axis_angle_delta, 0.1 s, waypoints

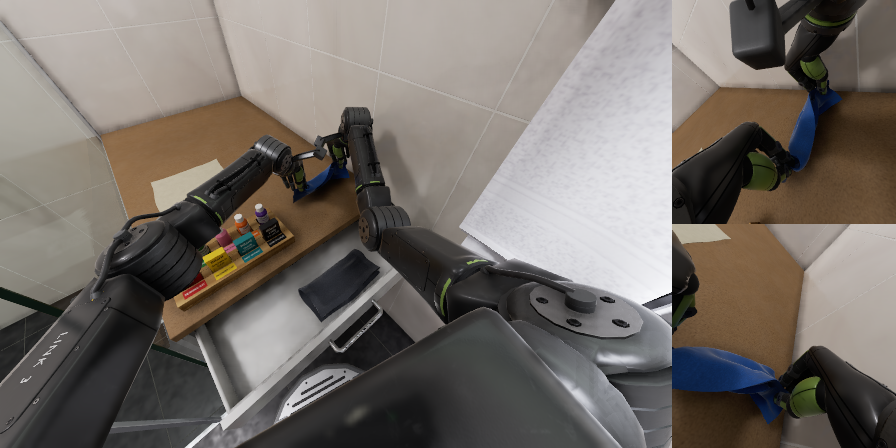R 692 -323 903, 1 -14 -99, 100 9 0, 0, tips 13 37 125, 20 52 126, 1 51 127, -13 47 122, -27 49 109. L 629 -166 903, -2 -12 -99, -94 35 -2, 0, tips 12 -44 123, 23 -52 126, 4 -56 125, -13 -48 121, -28 -49 109. Base. Head -25 50. Camera 94 -35 1370, 58 -27 -77, -42 -91 0

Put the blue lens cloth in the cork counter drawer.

right position: -0.2 0.1 0.2; rotation: 0.73 0.29 -0.62 0.8; thumb: 0.6 3.8 -1.9; index: -0.1 -2.1 -1.0; middle: 0.3 -1.2 -0.7; ring: 0.0 0.0 0.0; little: 0.0 0.0 0.0
left position: -0.4 0.2 0.1; rotation: -0.01 0.94 0.34 0.2; thumb: 0.7 -3.1 -1.6; index: -0.4 2.3 -1.1; middle: 0.1 0.9 -0.4; ring: 0.0 0.0 0.0; little: 0.0 0.0 0.0
base: -1.3 0.0 0.0
head: -0.2 0.0
